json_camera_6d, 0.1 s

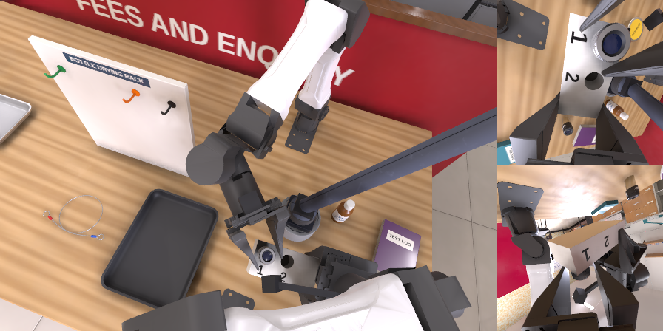R 33 160 499, 41 90 -13, 90 -39 18, 43. L 103 195 526, -14 15 98, 30 -93 19, 60. Camera 661, 8 -51 -86
{"right": {"position": [0.033, 0.160, 0.499], "rotation": [-0.117, 0.190, 0.975, 0.904, -0.387, 0.183], "gripper": 0.043}, "left": {"position": [0.103, 0.195, 0.526], "rotation": [-0.943, -0.324, -0.081, 0.304, -0.933, 0.190], "gripper": 0.060}}

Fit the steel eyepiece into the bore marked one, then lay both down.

{"right": {"position": [0.032, 0.158, 0.490], "rotation": [-0.119, 0.188, 0.975, 0.906, -0.381, 0.184], "gripper": 0.043}, "left": {"position": [0.103, 0.195, 0.526], "rotation": [-0.942, -0.325, -0.081, 0.306, -0.933, 0.189], "gripper": 0.050}}
